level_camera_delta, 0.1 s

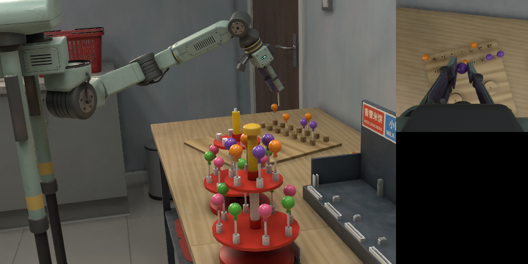R 244 354 1727, 49 86 13, 27 0 -96, 22. Base. Camera 544, -2 28 96, 100 6 0

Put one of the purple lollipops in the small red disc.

R485479448500500501495 B500500500
